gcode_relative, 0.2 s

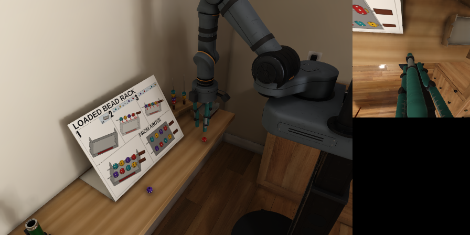R 403 72 79, 0 0 -100, 69 -73 0, 36. Base. Camera 17 854 724, 45 -68 -57, -84 -54 -2

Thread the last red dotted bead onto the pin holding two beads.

G91 G1 X-9.7 Y7.9 Z-13.2
